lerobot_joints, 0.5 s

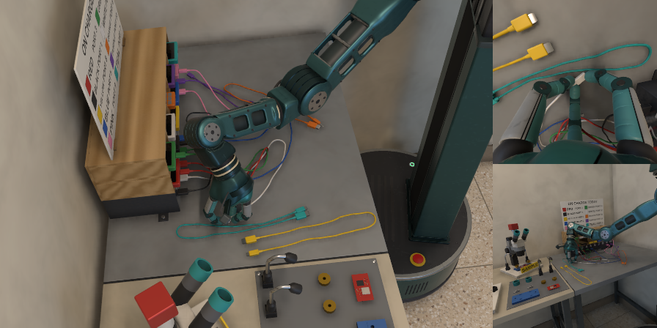R joints -44 53 54 39 -111 84, 437 422 17, 8 3 -100, 87 -48 6, 14, tips 0 -9 154, 24 14 153, -8 5 153. Torso joints 511. Base. Camera 245 1081 1058, 13 -61 -78, -99 -14 -6
{"j1.pos": -43.6, "j2.pos": 53.0, "j3.pos": 53.7, "j4.pos": 38.8, "j5.pos": -111.0, "j6.pos": 84.3, "grip.pos": 9, "thumb_x.pos": 0.0, "thumb_y.pos": -9.0, "thumb_z.pos": 153.6, "index_x.pos": 23.5, "index_y.pos": 13.6, "index_z.pos": 152.7, "middle_x.pos": -8.2, "middle_y.pos": 4.7, "middle_z.pos": 153.2, "t1.pos": 511.5, "forward.pos": 0.0, "left.pos": 0.0, "turn_left.pos": 0.0}

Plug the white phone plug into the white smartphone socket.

{"j1.pos": -44.1, "j2.pos": 48.9, "j3.pos": 66.0, "j4.pos": 38.2, "j5.pos": -113.5, "j6.pos": 86.4, "grip.pos": 0, "thumb_x.pos": 0.0, "thumb_y.pos": -8.5, "thumb_z.pos": 151.8, "index_x.pos": 23.3, "index_y.pos": 12.9, "index_z.pos": 152.9, "middle_x.pos": 2.2, "middle_y.pos": -1.5, "middle_z.pos": 147.1, "t1.pos": 511.4, "forward.pos": 0.1, "left.pos": 0.0, "turn_left.pos": 0.0}
